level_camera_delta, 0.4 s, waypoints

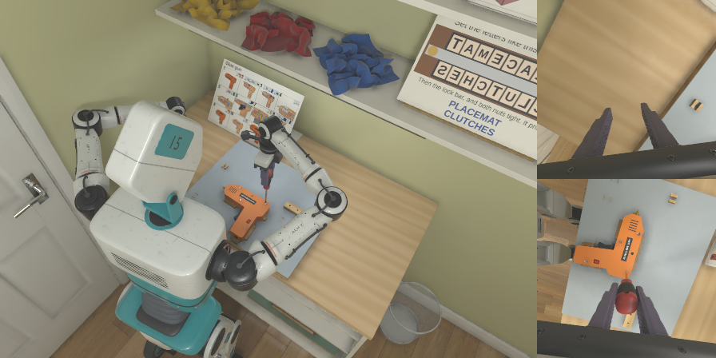R 42 1122 858, 0 100 -1, 45 1 90, 33. L -298 1251 1076, 0 100 0, 99 0 13, 55. Base. Camera 1342, 3 79 61, 100 -4 0

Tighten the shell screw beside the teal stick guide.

R500500500500397500489 B500500500
